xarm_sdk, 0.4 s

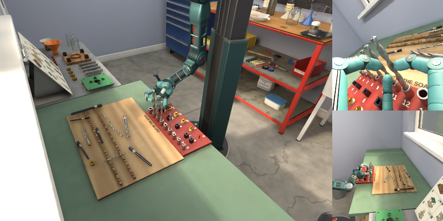R 355 295 103, 53 85 -3, 42 -29 -86, 26, tips 0 -21 136, 18 11 136, -18 11 137. Base. Camera 508 1084 657, -20 -78 -60, -97 24 1
arm.set_servo_cartesian([355.4, 295.0, 103.4, -91.7, -31.0, -31.4])
arm.set_gripper_position(147)
arm.move_thumb(0.0, -20.8, 136.2)
arm.move_index(18.4, 10.6, 136.4)
arm.move_middle(-18.4, 10.6, 136.6)
base.move(0.0, 0.0, 0.0)

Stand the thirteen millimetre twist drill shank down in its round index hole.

arm.set_servo_cartesian([345.0, 256.7, 114.4, -91.7, -31.1, -31.4])
arm.set_gripper_position(150)
arm.move_thumb(0.0, -21.2, 136.6)
arm.move_index(18.7, 10.6, 136.5)
arm.move_middle(-18.1, 10.7, 136.1)
